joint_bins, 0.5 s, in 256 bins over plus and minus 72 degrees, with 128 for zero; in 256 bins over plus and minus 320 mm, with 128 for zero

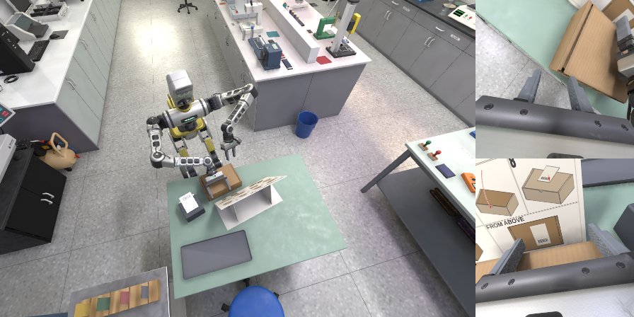R joints 92 15 -103 86 -149 67 91, 635 -25 80, 86 -1 -51, -1 -100 0, 109. L joints 132 41 -126 119 -87 56 90, 453 141 119, 41 -12 -90, 22 -95 23, 46. Torso joints 266. Base. Camera 1151 -168 1241, -49 25 -83, 47 88 -1

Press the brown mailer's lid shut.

126 128 126 130 117 130 135 253 129 126 131 109 142 145 80 77 128 128 128 128
